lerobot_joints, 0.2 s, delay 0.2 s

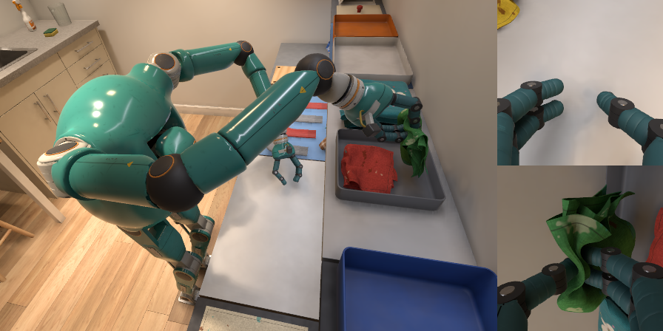R joints 107 41 -67 68 59 -62 -126, 721 -59 511, 84 14 -52, -53 0 -85, 0, tips 0 -9 143, 12 7 144, -12 8 144. L joints 70 67 -98 101 -73 11 -126, 470 170 53, 32 -60 -73, -88 -47 0, 31, tips 0 25 146, 12 -23 146, -12 -23 147. Torso joints 486. Base. Camera 526 -557 877, -20 67 -71, 97 22 -7
{"right_j1.pos": 106.7, "right_j2.pos": 40.5, "right_j3.pos": -66.9, "right_j4.pos": 68.4, "right_j5.pos": 58.9, "right_j6.pos": -62.3, "right_j7.pos": -126.2, "right_grip.pos": 0, "right_thumb_x.pos": 0.0, "right_thumb_y.pos": -8.5, "right_thumb_z.pos": 142.6, "right_index_x.pos": 11.5, "right_index_y.pos": 7.1, "right_index_z.pos": 144.1, "right_middle_x.pos": -11.5, "right_middle_y.pos": 8.3, "right_middle_z.pos": 144.2, "left_j1.pos": 70.0, "left_j2.pos": 67.0, "left_j3.pos": -97.9, "left_j4.pos": 100.9, "left_j5.pos": -72.5, "left_j6.pos": 10.5, "left_j7.pos": -125.9, "left_grip.pos": 25, "left_thumb_x.pos": 0.0, "left_thumb_y.pos": 24.7, "left_thumb_z.pos": 145.8, "left_index_x.pos": 11.5, "left_index_y.pos": -23.5, "left_index_z.pos": 146.5, "left_middle_x.pos": -11.5, "left_middle_y.pos": -23.3, "left_middle_z.pos": 146.5, "t1.pos": 485.8, "forward.pos": 0.0, "left.pos": 0.0, "turn_left.pos": 0.0}

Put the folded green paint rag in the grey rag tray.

{"right_j1.pos": 105.3, "right_j2.pos": 41.5, "right_j3.pos": -69.3, "right_j4.pos": 71.6, "right_j5.pos": 57.3, "right_j6.pos": -60.6, "right_j7.pos": -122.7, "right_grip.pos": 0, "right_thumb_x.pos": 0.0, "right_thumb_y.pos": 13.4, "right_thumb_z.pos": 129.8, "right_index_x.pos": 11.5, "right_index_y.pos": -10.4, "right_index_z.pos": 135.3, "right_middle_x.pos": -11.5, "right_middle_y.pos": -9.0, "right_middle_z.pos": 135.5, "left_j1.pos": 70.1, "left_j2.pos": 67.1, "left_j3.pos": -98.0, "left_j4.pos": 101.0, "left_j5.pos": -72.6, "left_j6.pos": 10.5, "left_j7.pos": -125.7, "left_grip.pos": 25, "left_thumb_x.pos": 0.0, "left_thumb_y.pos": 24.9, "left_thumb_z.pos": 145.8, "left_index_x.pos": 11.5, "left_index_y.pos": -23.6, "left_index_z.pos": 146.4, "left_middle_x.pos": -11.5, "left_middle_y.pos": -23.9, "left_middle_z.pos": 146.6, "t1.pos": 485.5, "forward.pos": 0.0, "left.pos": 0.1, "turn_left.pos": 0.0}
